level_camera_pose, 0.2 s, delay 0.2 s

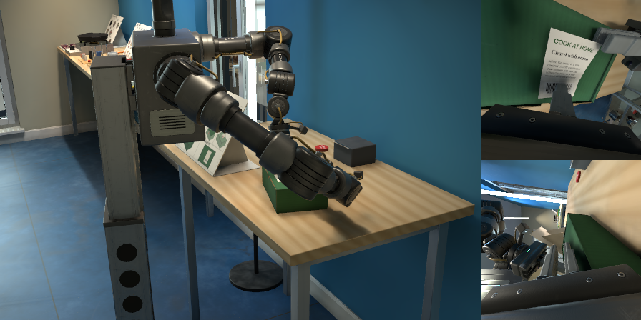R 213 630 1627, -29 6 95, 34 94 5, 13. L 115 647 1653, 4 94 -34, 13 -34 -93, 0. Base. Camera 739, -1 34 94, 100 3 0
R553658657471506595534594505013 L529662663504594466513466407000 B500500500

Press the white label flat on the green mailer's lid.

R559653642474504596529596503013
